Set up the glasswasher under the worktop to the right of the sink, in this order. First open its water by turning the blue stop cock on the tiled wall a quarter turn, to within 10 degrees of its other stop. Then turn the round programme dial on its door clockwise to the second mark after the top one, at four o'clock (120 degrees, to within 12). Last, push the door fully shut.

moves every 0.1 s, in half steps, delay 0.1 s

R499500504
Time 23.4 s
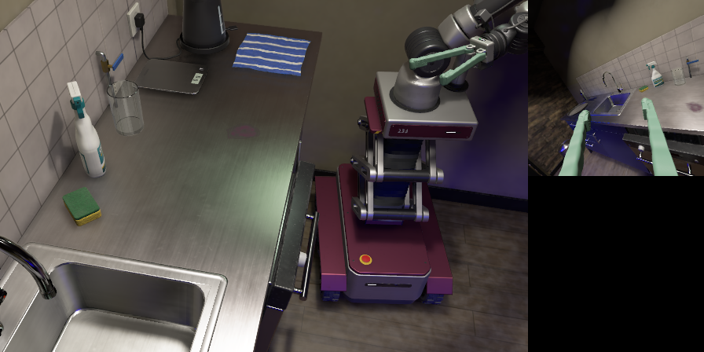C545 R592668503410515459463523590096e698645609

R485500512502502498500
R462506523505506495500
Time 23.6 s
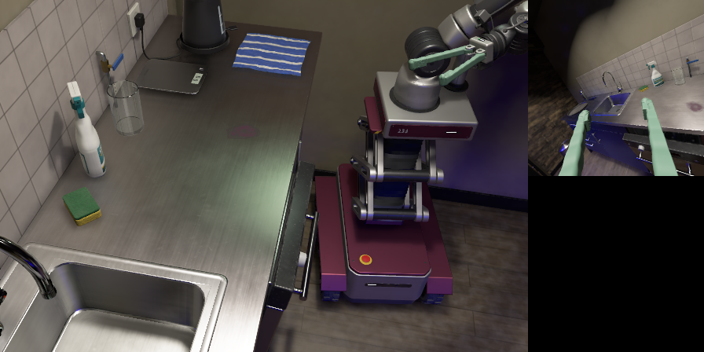C545 R591669504410516459463523590096e697644609

R430512537511508493500
R401518548515512488500
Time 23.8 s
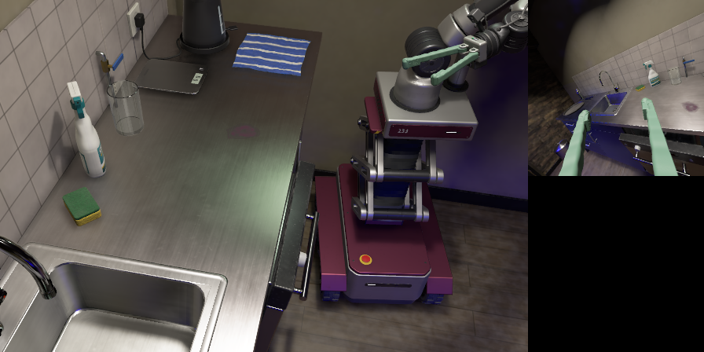C545 R584670507409520463467520592096e693641608

R388522556518512486500e415448446
R384524559518512484500e418458442
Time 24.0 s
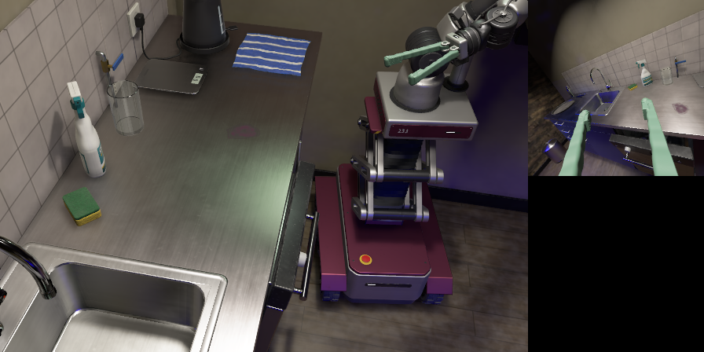C545 R572673513409528469472515595096e685635605

R388524558518508484500e422468439
R388524560518506484500e411466446
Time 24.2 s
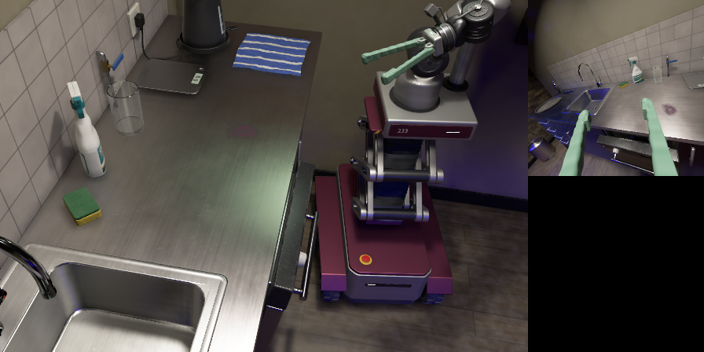C545 R559676518410535474476510597096e677631602

R387524562518504482500e387458466
R389526562516502480500e366454488
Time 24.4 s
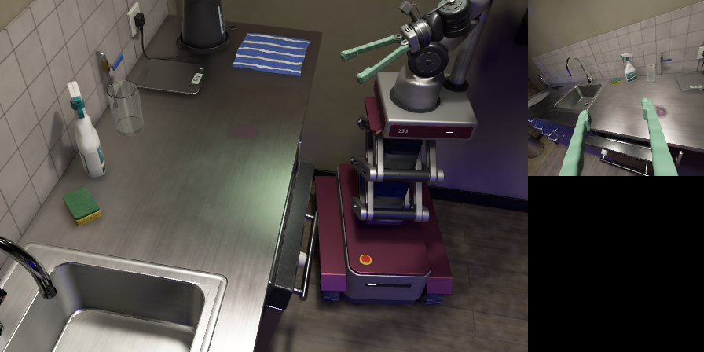C545 R546679524413543479479505598096e667627601

R393528562518500480500e351458504
R393528564518498480491e341466518
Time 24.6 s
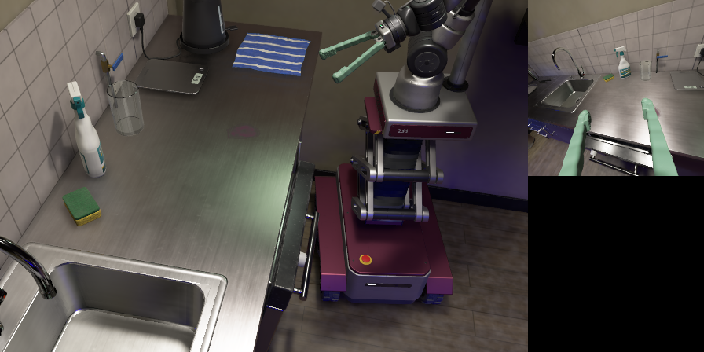C545 R534683530416552482479501598096e652622603

R399528563518496482500e333478537
R399526563518496484500e321490552
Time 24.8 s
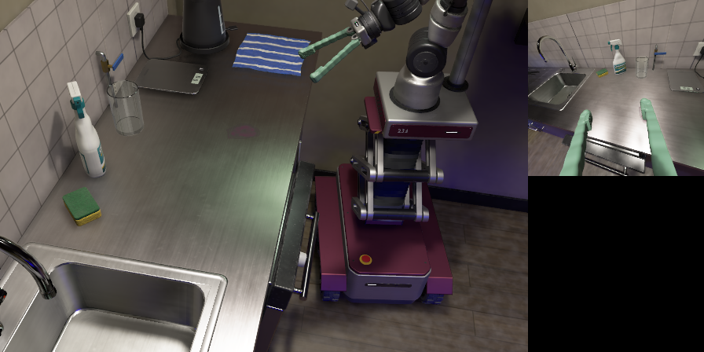C545 R522686535421559484478497597087e638619605

R395526565518494486494e309506566
R391534564518494486500e301524569
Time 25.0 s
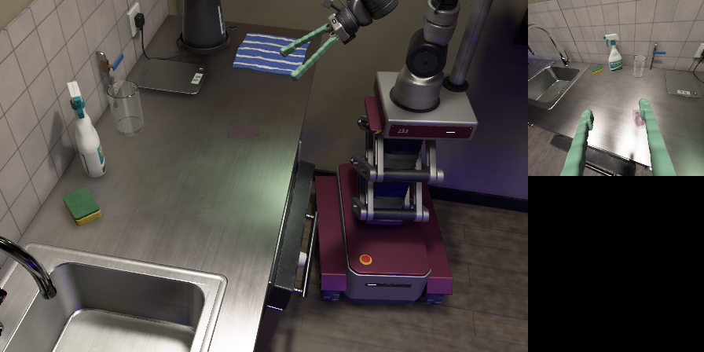C545 R511689541424564486475491596081e621619611

R385532564519494490493e312540563
R388536558521490491500e331552539
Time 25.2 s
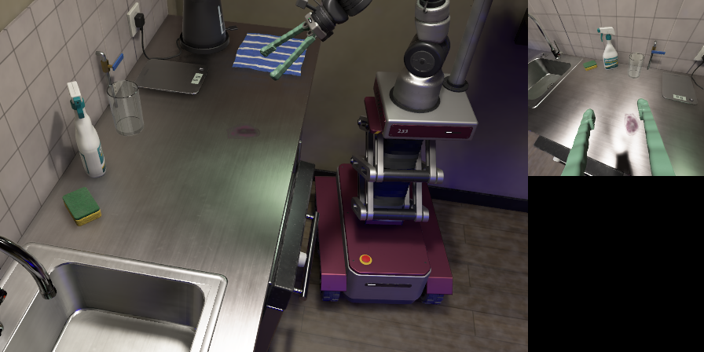C545 R498692547427568489473486595074e604622619

R390538556521490493493e355556518
R392536556522492497500e375558501
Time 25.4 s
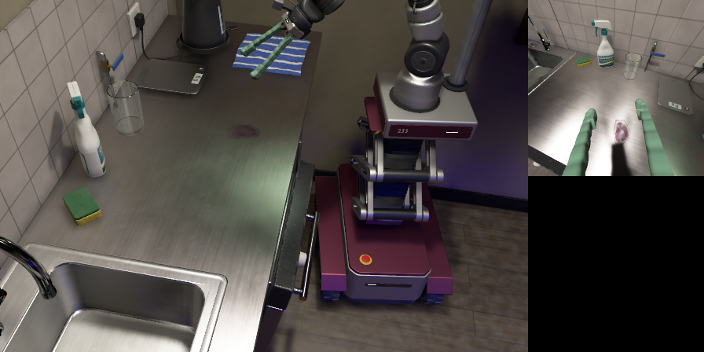C545 R486696553430571492469479593067e590628624

R388536558526492501493e386560490
R386536556529492507500e396562476
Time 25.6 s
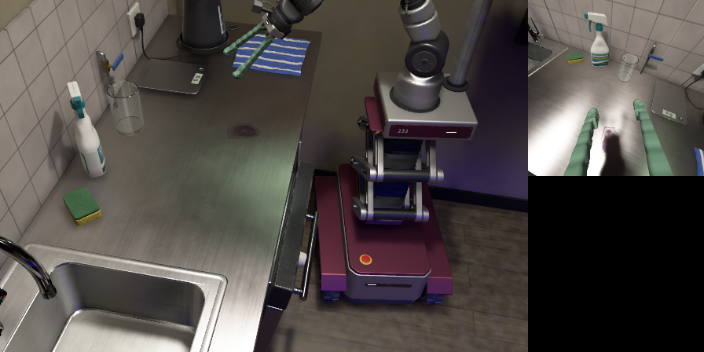C545 R473700559430572497466470589060e579633625

R388534554531492510492e409562467
R390532554536492514500e418562458
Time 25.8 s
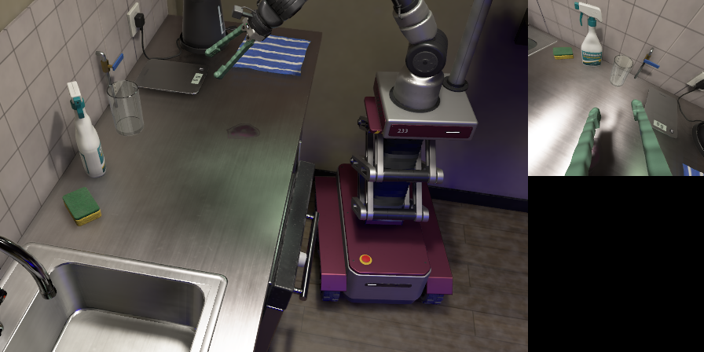C545 R461704565428570503464459584052e570639625

R388530554541492519490e423562449
R385530550545490525500e428562442
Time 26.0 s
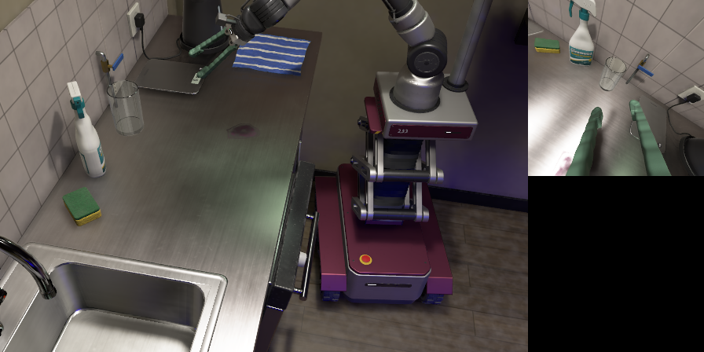C545 R448708571424564512465445576042e562646622

R387528548550488528500e434566440
R389526546554486532500e436572439
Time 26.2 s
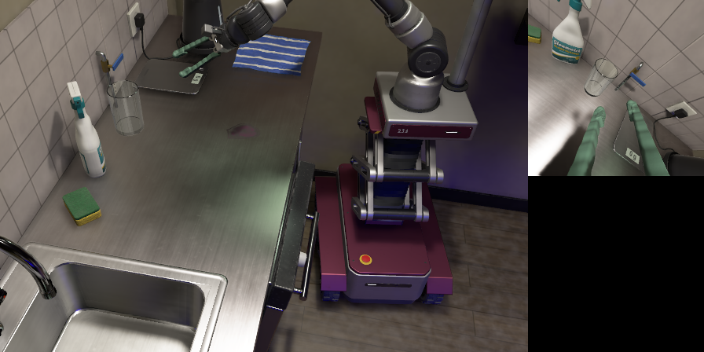C545 R436712576418554519468429563042e556652618

R394522539557482535500e441576443
R403516532557480535500e446576450
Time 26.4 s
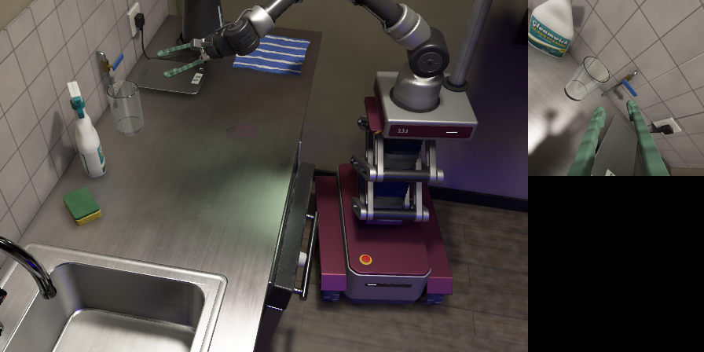C545 R424715581411540524474414544042e550659615

R418512524552480532500e452574457
R433508516546480527500e462566466
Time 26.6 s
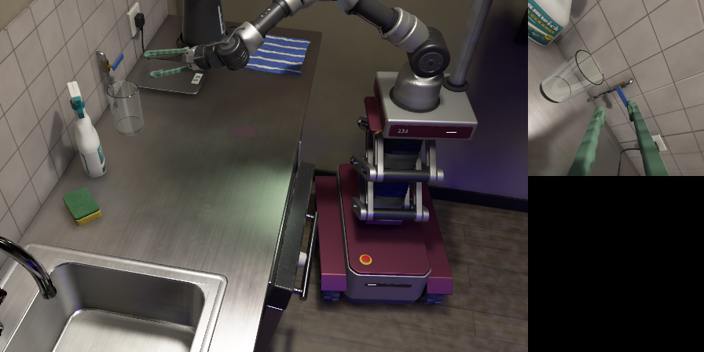C545 R414716584406524524482405524042e545666613

R453506510535482520500
R469502508526486515500
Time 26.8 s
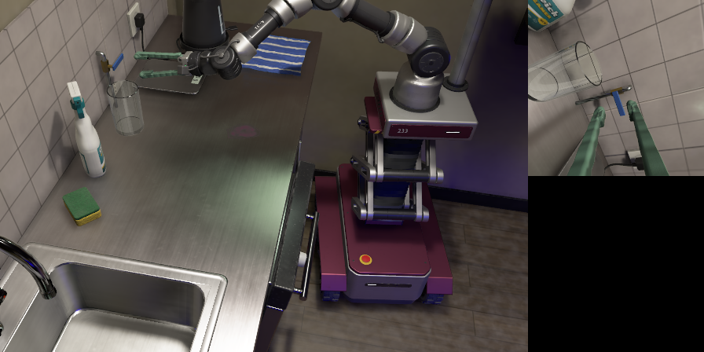C545 R409718585403514521487401509042e542672612

R482498504515490510500
R494498501
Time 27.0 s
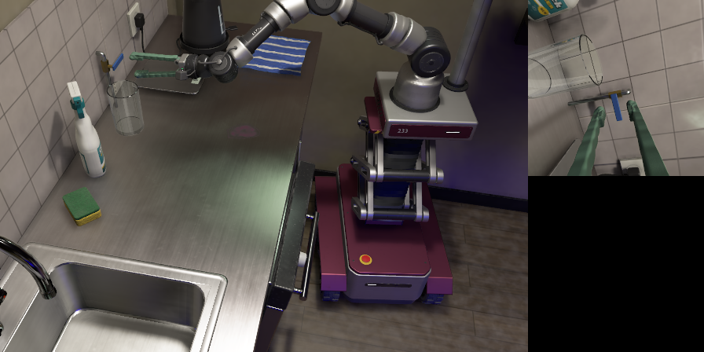C545 R407718585402509518491400503042e541674612

hold
R500498504500500500500
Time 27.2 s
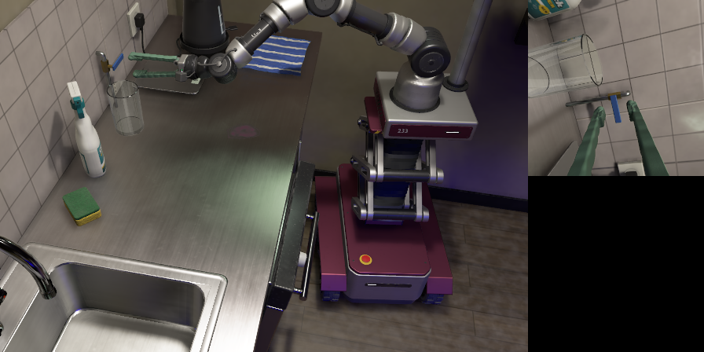C545 R406718585402509518492400502042e541674612

hold
R500500502
R493502507
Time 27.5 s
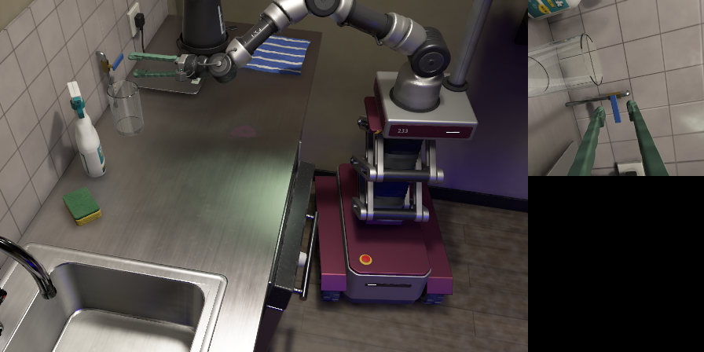C545 R406718585402509518492400502042e541674612

R476504517
R457508525
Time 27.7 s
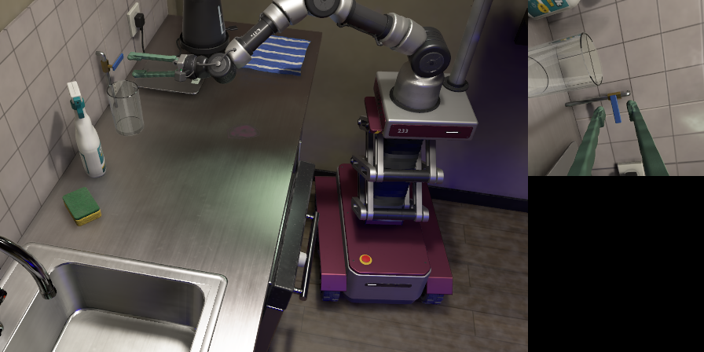C545 R404718586402509518492400502042e540676612

R443510527
R446510523e475570475
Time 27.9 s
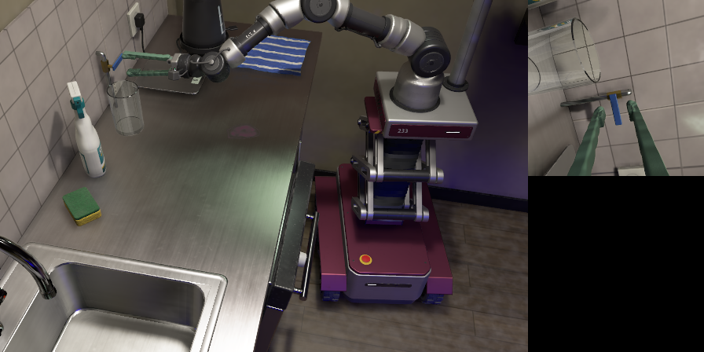C545 R398719589402509518491400502042e537681611

R460506515
R477502511498500500500
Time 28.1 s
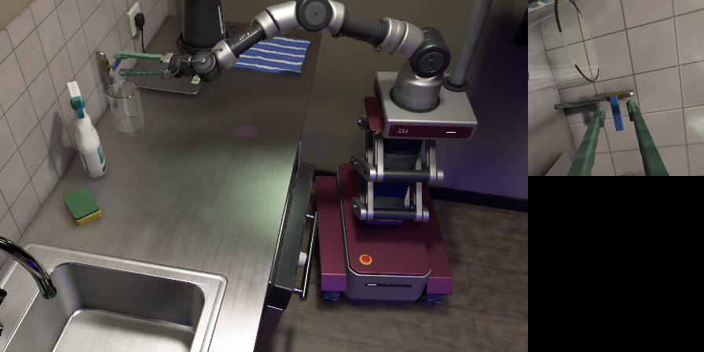C545 R393720591402509518491400502042e535687610

hold
R500498504
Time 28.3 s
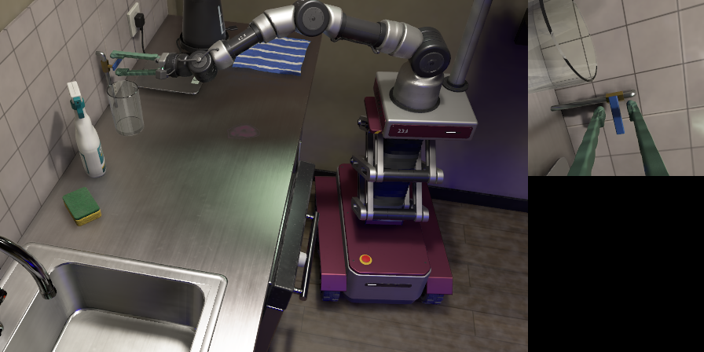C545 R392720591402509518491400503042e535689610

R502500504500500502460
R502500504500500500460
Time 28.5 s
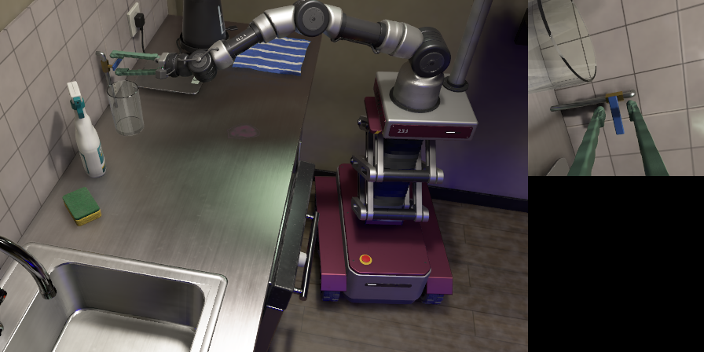C545 R392720591402509518492400503042e535689610

R502500504500498500460
R500498504
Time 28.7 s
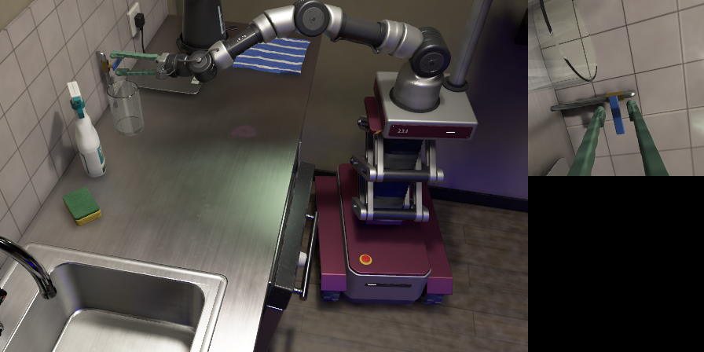C545 R392720591402509518491400502042e535688610

hold
R500500502500500500470
